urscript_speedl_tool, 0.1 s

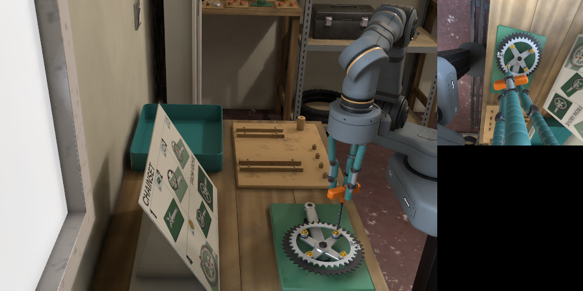R 285 623 912, 1 100 -1, -58 0 -81, 27. Base. Camera 799, 1 49 87, 100 -2 0

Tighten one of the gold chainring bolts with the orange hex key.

speedl(in_tool([0.002, 0.009, 0.025, -0.08, -0.03, 0.02]), a=5)
rq_move(255)
set_base([0.000, 0.000, 0.00])
